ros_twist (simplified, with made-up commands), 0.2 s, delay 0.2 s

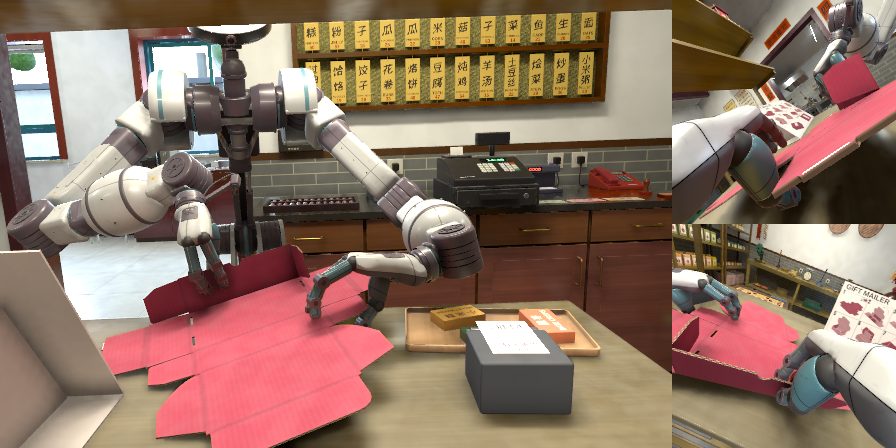R 659 -65 94, 11 22 -97, 98 -17 7, 0, tips 19 46 153, 37 59 153, 5 68 154. L 838 142 65, 11 -63 -77, -13 76 -64, 70, tips 21 -13 154, 30 -103 155, 6 -103 154. Base. Camera 1620 2 386, -96 18 -19, 19 98 -4

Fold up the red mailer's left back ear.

right_twist: {linear: {x: 0.001, y: 0.000, z: -0.089}, angular: {x: -0.46, y: 0.04, z: 0.00}}
right_gripper: {position: 0.000}
right_thumb: {thumb_x: 0.000, thumb_y: 0.000, thumb_z: 0.000}
right_index: {index_x: 0.000, index_y: 0.000, index_z: 0.000}
right_middle: {middle_x: 0.000, middle_y: 0.000, middle_z: 0.000}
left_twist: {linear: {x: 0.000, y: 0.000, z: 0.000}, angular: {x: 0.00, y: 0.00, z: 0.00}}
left_gripper: {position: 0.070}
left_thumb: {thumb_x: 0.000, thumb_y: 0.000, thumb_z: 0.000}
left_index: {index_x: 0.000, index_y: 0.000, index_z: 0.000}
left_middle: {middle_x: 0.000, middle_y: 0.000, middle_z: 0.000}
cmd_vel: {linear: {x: 0.000, y: 0.000}, angular: {z: 0.00}}
